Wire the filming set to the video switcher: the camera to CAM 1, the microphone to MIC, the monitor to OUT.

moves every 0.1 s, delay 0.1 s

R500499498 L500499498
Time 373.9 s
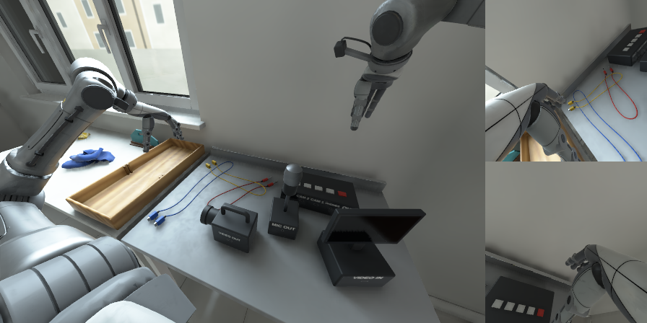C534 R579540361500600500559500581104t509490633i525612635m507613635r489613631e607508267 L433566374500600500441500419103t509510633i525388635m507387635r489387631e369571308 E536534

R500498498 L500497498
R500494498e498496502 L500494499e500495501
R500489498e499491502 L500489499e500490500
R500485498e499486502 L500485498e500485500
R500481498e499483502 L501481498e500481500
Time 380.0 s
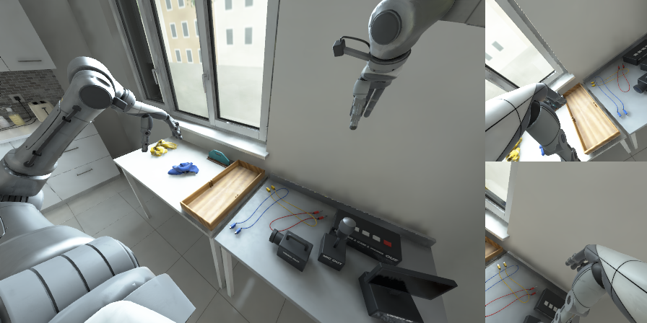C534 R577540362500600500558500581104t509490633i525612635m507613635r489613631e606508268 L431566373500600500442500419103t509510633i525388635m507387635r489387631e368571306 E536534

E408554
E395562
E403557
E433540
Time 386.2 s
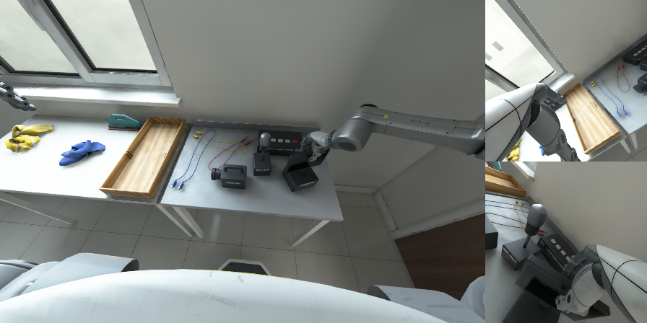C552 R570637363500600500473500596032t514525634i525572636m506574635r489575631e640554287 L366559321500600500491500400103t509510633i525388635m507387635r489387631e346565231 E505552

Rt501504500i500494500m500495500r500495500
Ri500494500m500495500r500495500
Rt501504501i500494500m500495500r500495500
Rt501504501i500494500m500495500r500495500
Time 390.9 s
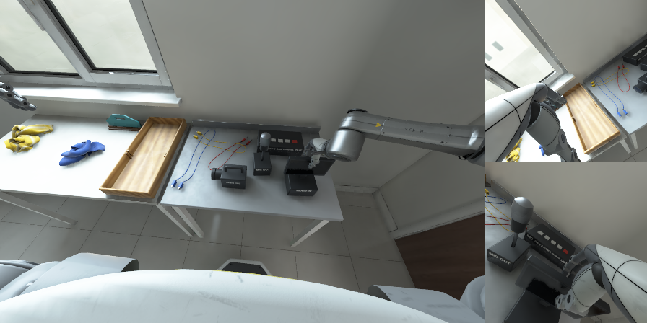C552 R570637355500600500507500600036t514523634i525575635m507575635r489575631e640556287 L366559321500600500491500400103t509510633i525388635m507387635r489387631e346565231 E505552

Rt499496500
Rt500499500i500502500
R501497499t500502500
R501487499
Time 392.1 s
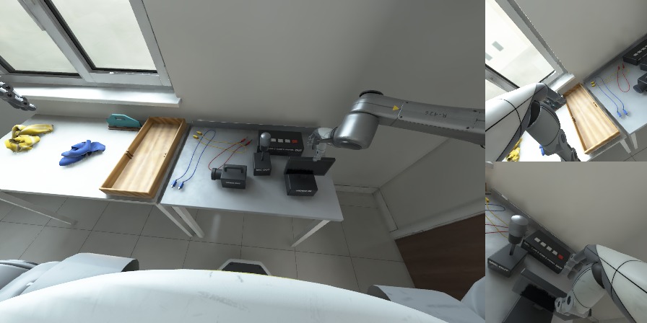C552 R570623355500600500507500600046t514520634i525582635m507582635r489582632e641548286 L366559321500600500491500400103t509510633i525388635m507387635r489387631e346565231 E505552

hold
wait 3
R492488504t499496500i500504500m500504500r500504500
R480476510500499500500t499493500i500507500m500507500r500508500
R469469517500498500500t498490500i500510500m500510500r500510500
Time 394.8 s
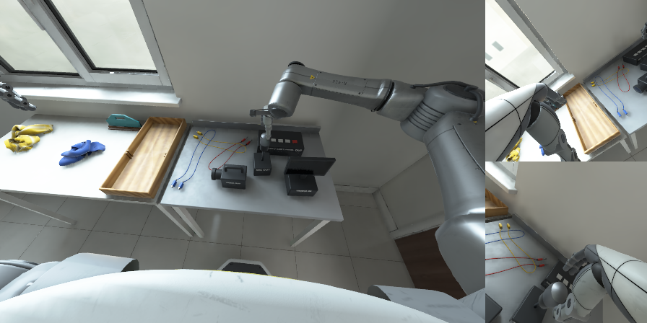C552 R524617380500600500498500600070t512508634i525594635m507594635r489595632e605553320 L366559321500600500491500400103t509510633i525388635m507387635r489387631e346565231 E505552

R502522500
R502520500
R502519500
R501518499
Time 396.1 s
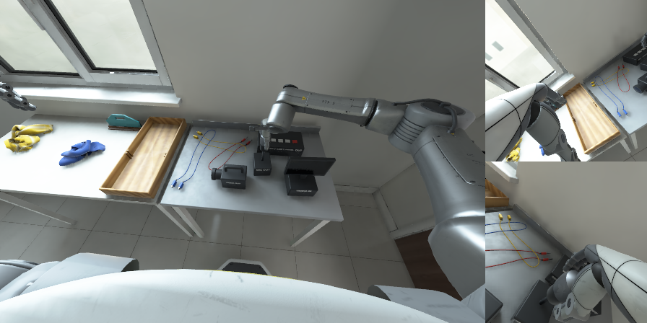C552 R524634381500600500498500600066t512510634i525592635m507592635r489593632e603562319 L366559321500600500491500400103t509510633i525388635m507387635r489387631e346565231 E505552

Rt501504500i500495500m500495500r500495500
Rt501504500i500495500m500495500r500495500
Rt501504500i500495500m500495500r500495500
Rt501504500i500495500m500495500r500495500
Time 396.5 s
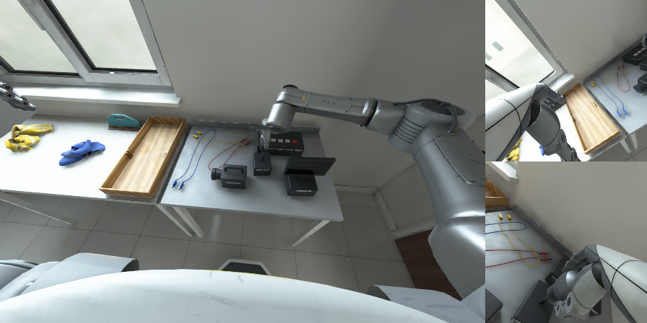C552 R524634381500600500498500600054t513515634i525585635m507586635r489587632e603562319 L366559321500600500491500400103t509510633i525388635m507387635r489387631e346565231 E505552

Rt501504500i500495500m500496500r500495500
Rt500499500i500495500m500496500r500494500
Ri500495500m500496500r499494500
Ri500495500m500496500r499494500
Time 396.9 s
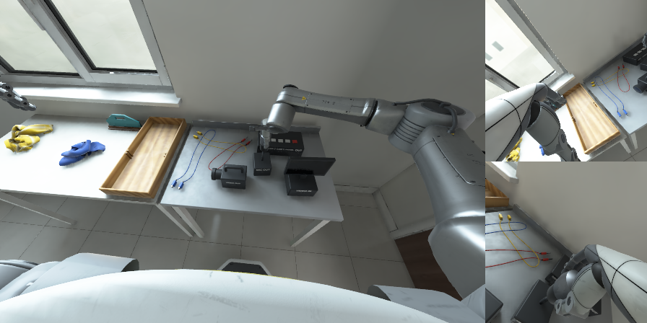C552 R524634381500600500498500600046t513517634i525579635m506580635r489580632e603562319 L366559321500600500491500400103t509510633i525388635m507387635r489387631e346565231 E505552

Ri500495500m500496500r500494500
Ri500495500m500496500r500494500
Rt500503500i500499500m500501500
Rt501515498i499494498m500497499
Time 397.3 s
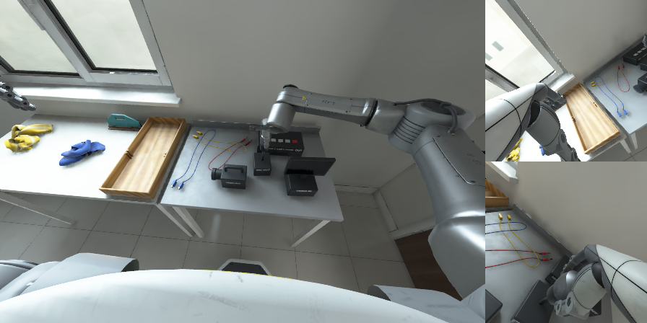C552 R524634381500600500498500600043t513515634i525574636m506576635r489572632e603562319 L366559321500600500491500400103t509510633i525388635m507387635r489387631e346565230 E505552

Rt502527495i499487496m500494498
Rt503534491i498482494m500490497
Rt502532492
Rt503533491i498480494m499487496r500498500
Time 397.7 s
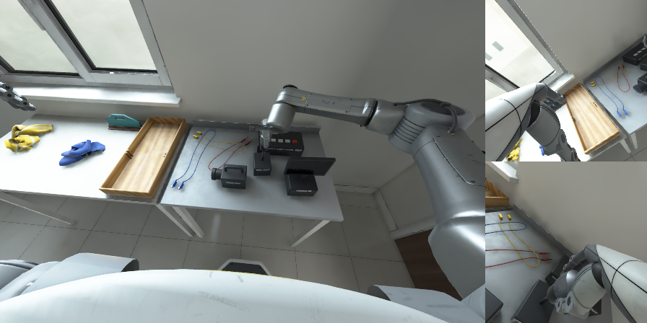C552 R524634381500600500498500600039t514520634i525573635m506576635r488570632e603562319 L366559321500600500491500400103t509510633i525388635m507387635r489387631e346565231 E505552

Rt503533491
Rt503533491
Rt503533491
R501498499t503533491m500488497
R501495498t502533491
R501491496t502533491
R501489491t502533491m500488496
R501488486t502533491
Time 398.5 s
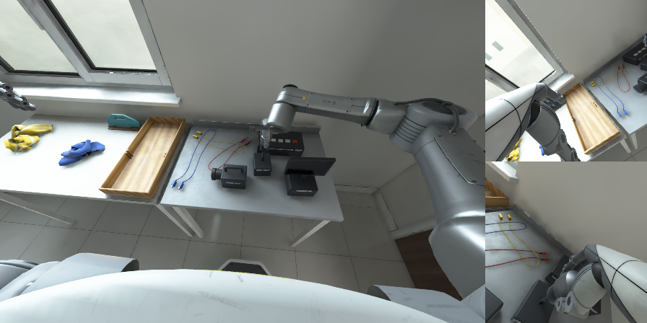C553 R525633379500600500498500600039t513520634i526573636m506576636r488568632e604562319 L366559321500600500491500400103t509510633i525388635m507387635r489387631e346565230 E505552

R502490481t502533491
R502488477t502533491
R502490475t502533491
R503493475t502533491
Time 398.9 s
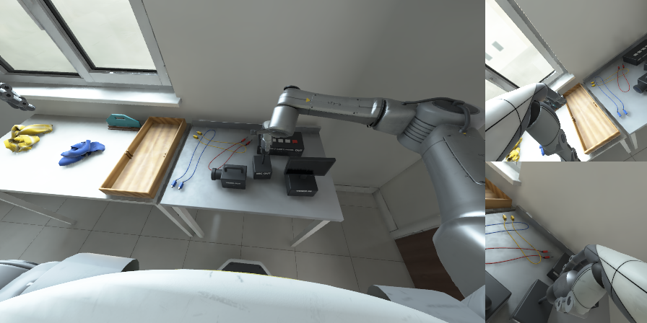C553 R525631373500600500498500600039t513520634i526573636m507576636r488568632e607560317 L366559321500600500491500400103t509510633i525388635m507387635r489387631e346565230 E505552

R503496474t502533491
R503496474t502533491m500487495
R502495474t502533491
R502495473t502533491
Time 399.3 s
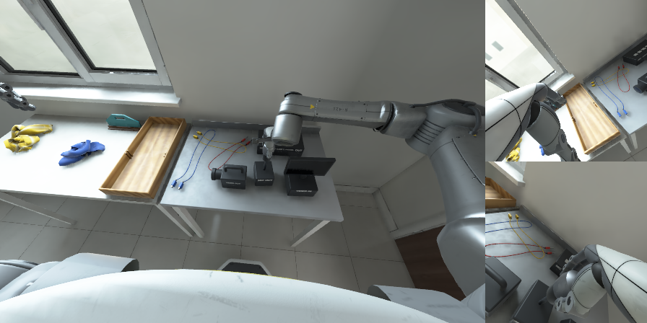C553 R526630362499600500498500600039t513520634i526573636m507576636r488568632e610560315 L366559321500600500491500400103t509510633i525388635m507387635r489387631e346565230 E505552

R502495474t502533491
R503496474t502533491
R503496475t502533491
R502496476t502533491
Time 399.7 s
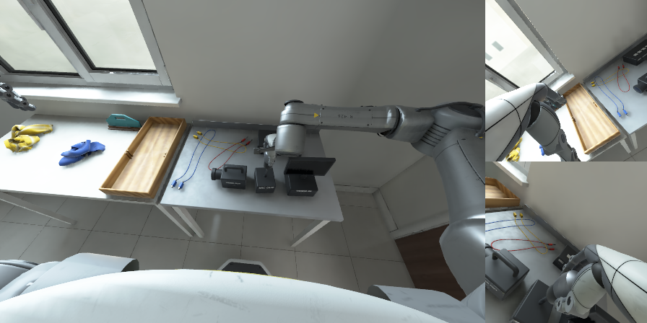C553 R527630352499600501498499600039t513520634i526573636m507576636r488568632e612560314 L366559321500600500491500400103t509510633i525388635m507387635r489387631e346565230 E505552

R502497480t502533491
R501499485t502533491
R501500490t502533491
R501501494t502533491
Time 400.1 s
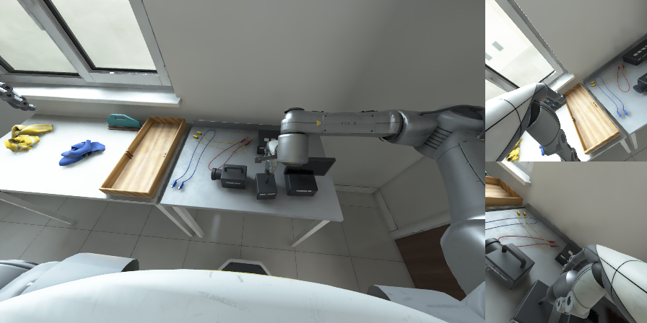C553 R527631345499600500498500600039t513520634i526573636m507576636r488568632e614561313 L366559321500600500491500400103t509510633i525388635m507387635r489387631e346565230 E505552

R501502497t502533491
R501502498t502533491
Rt502533491
Rt502533491
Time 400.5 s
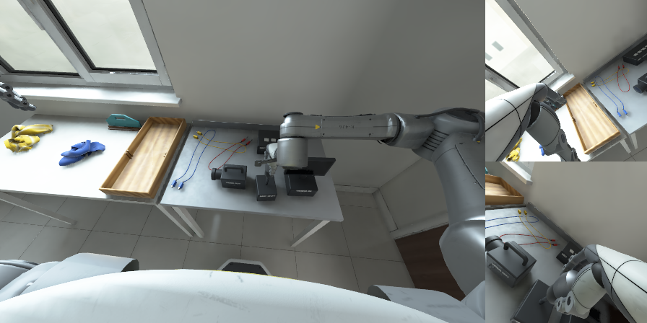C553 R527633344500600500498500600039t513519634i526573636m507576636r488568632e613562313 L366559321500600500491500400103t509510633i525388635m507387635r489387631e346565230 E505552

Rt502533491
Rt502533491
R501501499t502525495i498485496m499490497
Rt500509499i499495499m500497499
Rt500499500i500501500m500501500
Rr500501500
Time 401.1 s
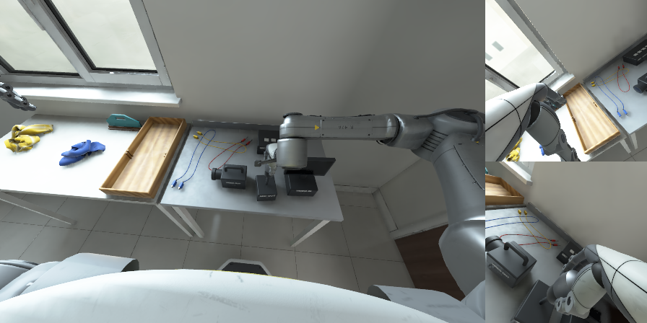C552 R527634345500600500498500600040t513519634i526573636m507576636r488568632e613563313 L366559321500600500491500400103t509510633i525388635m507387635r489387631e346565231 E505552

Ri500501500m500501500r500502500
Rt500500499i500501500m500501500r500502500
Rt500498500i500503500m500503500r500504500
Rt499496500i499509500m500506500r500508500
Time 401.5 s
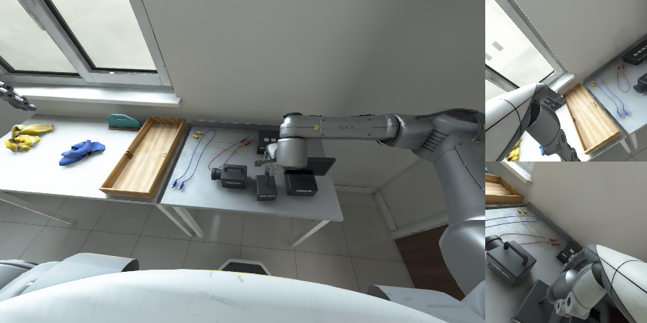C552 R527634345500600500498500600044t513517634i526576636m507578636r488570632e613563313 L366559321500600500491500400103t509510633i525388635m507387635r489387631e346565231 E505552

Rt499494500i499512499m500508499r500511500
Rt499494500i499512500m499510500r500512500
Rt499493500i500510500m499510500r500513500
Ri500507500m500508500r500513500
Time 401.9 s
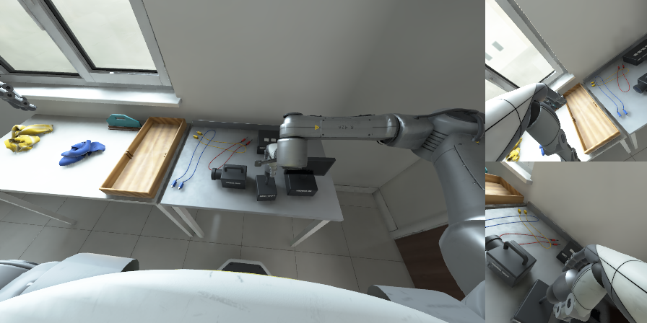C552 R527634345500600500498500600063t512510634i525589636m507589636r488584632e613563313 L366559321500600500491500400103t509510633i525388635m507387635r489387631e346565231 E505552

Rt500498500
hold
R501497499t500501500
R501487499
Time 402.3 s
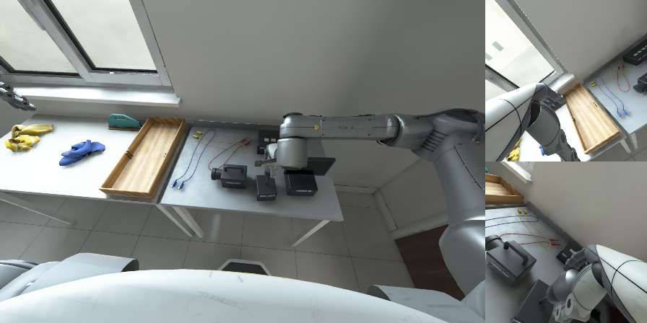C552 R527634345500600500498500600072t511507634i525595635m507595635r488594632e613563313 L366559321500600500491500400103t509510633i525388635m507387635r489387631e346565231 E505552

R501476499
R501469498
R501468498
R501468499
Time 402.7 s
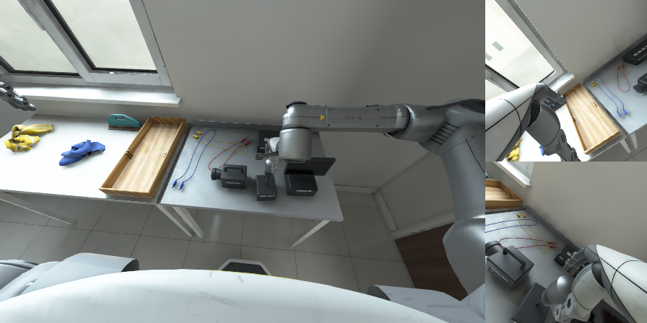C552 R527624345500600500498500600071t512508634i525595635m507595635r488594632e614558314 L366559321500600500491500400103t509510633i525388635m507387635r489387631e346565231 E505552

R501471499
R501481499
hold
hold
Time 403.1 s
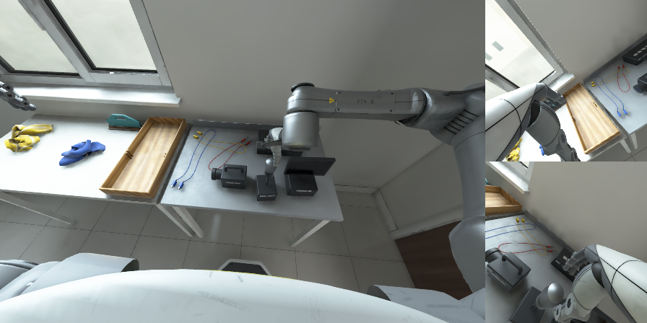C552 R527615345500600500498500600071t512508634i525595635m507595635r488594632e615550314 L366559321500600500491500400103t509510633i525388635m507387635r489387631e346565231 E505552

hold
Lm500501500
Li497500500m499516499r500509501
Li494500500m498543486r499540495
R501499499 Li493500500m500557462r500565467
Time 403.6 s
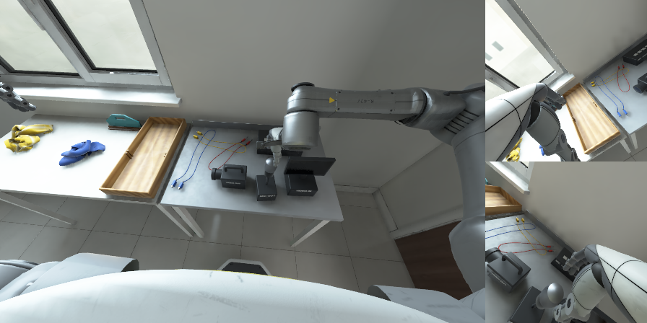C552 R527615345500600500498500600071t512508634i525595635m507595635r488594632e615550314 L366559321500600500491500400100t509510633i523388635m506399635r489394632e346565231 E505552

Li495500500m501543450r500554446
Lm502519463r502524453
Li499500500r501504477
Lm500501495r501501493
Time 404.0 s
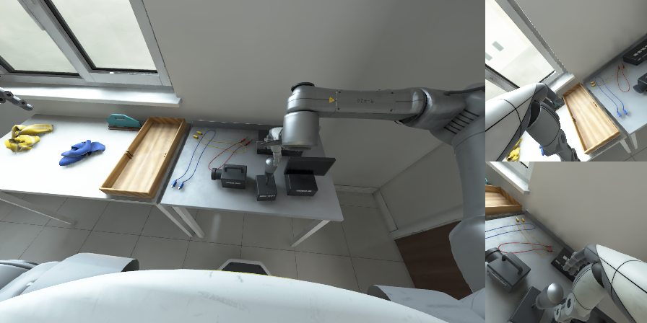C552 R527615345500600500498500600071t512508634i525595635m507595635r488594632e615550314 L366559321500600500491500400073t509510633i517388634m506452583r489457578e346565231 E505552

Lr500500495
hold
Rt500503501i500503500
Rt504525502i501517497m499511501r500505500
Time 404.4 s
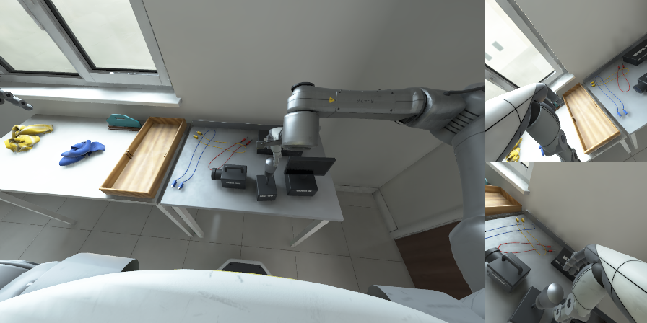C552 R527615345500600500498500600071t512508634i525595635m507595635r488594632e615550314 L366559321500600500491500400073t509510633i517388634m506453580r489457572e346565231 E505552

Rt510556495i502541485m499531500r499518499
Rt515577478i503548477m498554487r496538492
Rt515571464i502534479m498553476r493551477
Rt510542472i501515488m499535477r494538478
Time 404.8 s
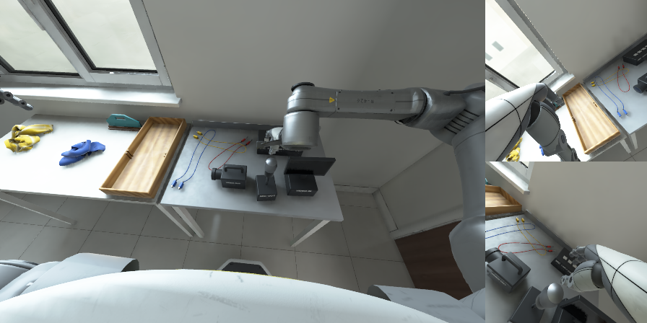C552 R527615345500600500498500600051t523575624i528642617m505641630r486626627e615550314 L366559321500600500491500400073t509510633i517388634m506453580r489457571e346565231 E505552

Ri500507493r497515488
Rt501503497i499500500m500503497r500501499
Rt499493502i493477518m499476517r501490508
Rt496477499i489441530m499424522r502447520
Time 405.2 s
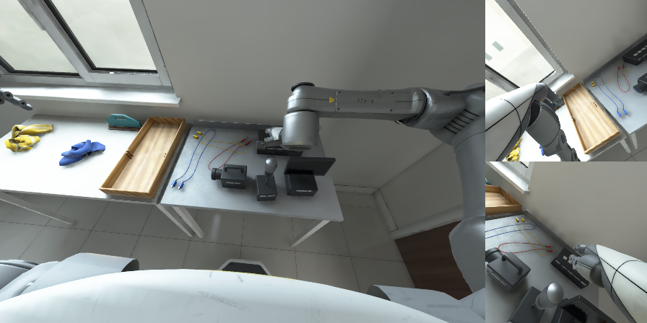C552 R527615345500600500498500600038t530603603i528650611m505663613r482651611e615550314 L366559321500600500491500400073t509510633i517388634m506453580r489457571e346565231 E505552

Rt494458490i493415522m501394485r506405496
Rt494455485i498428506m503417453r507411454
Rt497470484i501462498m502464454r504452447
Rt499488488
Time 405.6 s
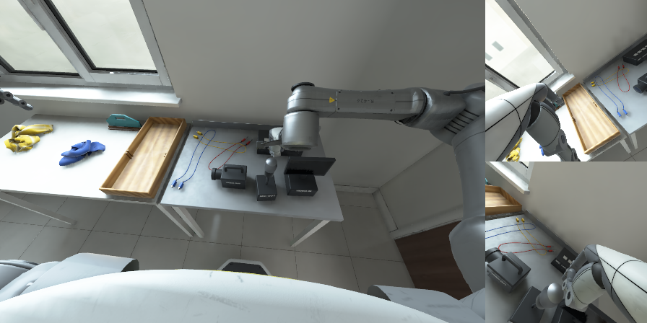C552 R527615345500600500498500600000t523556595i518564638m506550595r488546592e615550314 L366559321500600500491500400073t509510633i517388634m506453580r489457571e346565231 E505552

Rt500497497i500498499m500498493
Rt500498498i500495499m500500495r500500494
Ri500497499r500501495 L504505502500503500500t501495501i500503501
Ri500497499 L510515509498508499500t501491501i499507501
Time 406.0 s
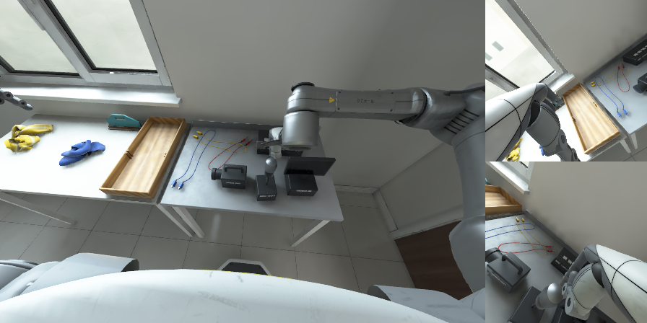C552 R527615345500600500498500600000t523549588i518556636m506547582r489543575e615550314 L366559321500600500491500400073t509510633i517388634m506453580r489457571e346565231 E505552

Ri500497499 L516524516497513499500t502489501i500509501
L519530520497517499500t502490500i500510500
L521533520497518498500t501491500i500509500
Ri500499500 L522535519497519497500t502491500i500510500
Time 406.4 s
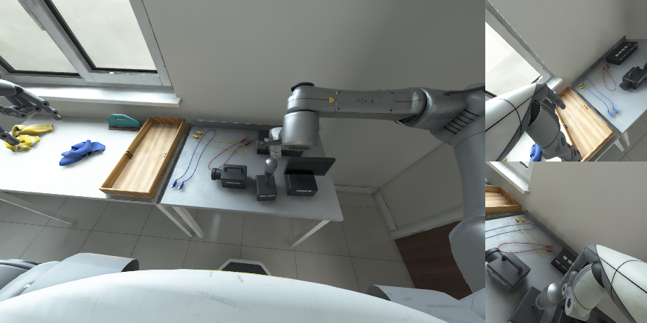C552 R527615345500600500498500600000t523548587i519552634m506547580r489544571e615550314 L372570328501600495472495404053t511496634i516401636m506453580r489457571e346564234 E505552

L522535517497519497500t502490500i500510500
L522536517498519497500t502491500i500510500
L522537516498519497500t502491500i500510500
L523539515498519497500t502491500i500511500
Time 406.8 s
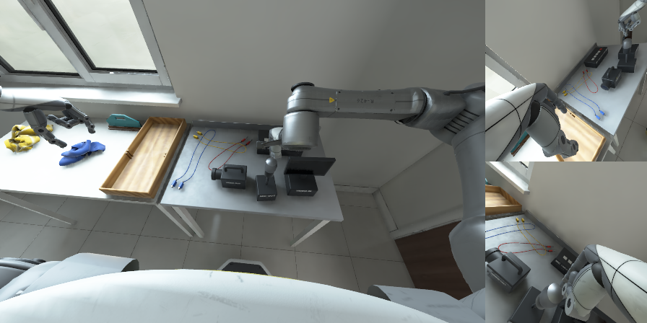C552 R527615345500600500498500600000t523548587i519551634m506547580r489544571e615550314 L381585336503599489447492416035t513485634i516413636m506453580r489457571e346563240 E505552

L523540514498518497500t501492500i500511500
L524542514499518496500t501493500i500511500
L524543513499519496500t501492500i500506500
L524544513499519496500t500501499i500503499
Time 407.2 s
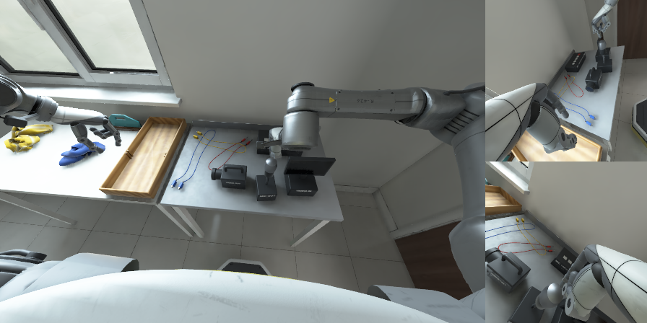C552 R527615345500600500498500600000t523548587i519551634m506547580r489544571e615550314 L389600341503599485429492430020t514476634i517425636m506453580r489457571e346564250 E505552

L524544513499519497500t500492498i501511497m500500499r500500499
L525545513500518496500t500499500i499502500m500500501r500499500
L525544513499518496500t500498501m500500501
L524543512499519497500t499501501i499498501
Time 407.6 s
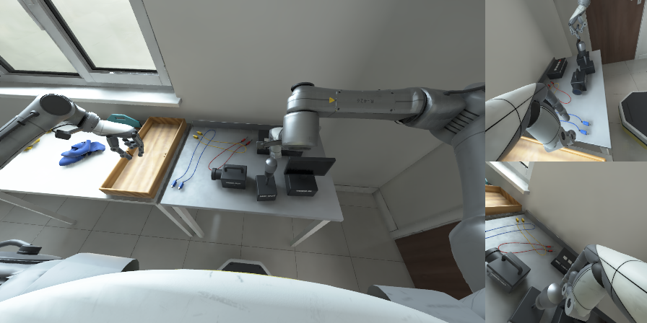C553 R527615344500600500498500600000t523548587i519551634m506547580r489544571e615550313 L399621347504598481411495455011t515470634i517432635m506453580r489456571e351576263 E505552

L522541512499519497500t501487497i502512496m500500498r500500498
L522541511498518496500t500498500i500499500m500500499r500501500
L521540510498518496500m500500501
L521539510498518497500i499493502m500500501r500500501
